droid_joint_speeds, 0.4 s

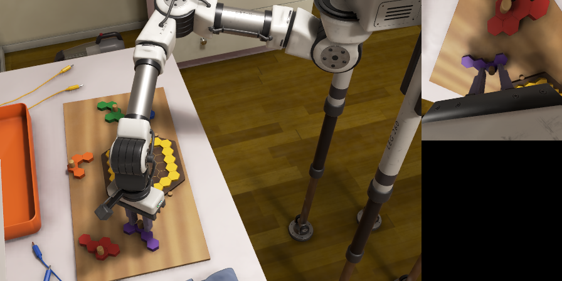R joints 27 98 -104 99 -85 75 20, 723 189 793, 1 0 -100, 78 -63 0, 28. Torso joints 585. Base. Camera 705 844 1766, -14 -66 -74, -98 21 0

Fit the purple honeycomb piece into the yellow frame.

[0.00, 0.00, 0.00, 0.00, 0.00, 0.00, 0.00, 1.00, 0.000, 0.000, 0.000, 0.000]
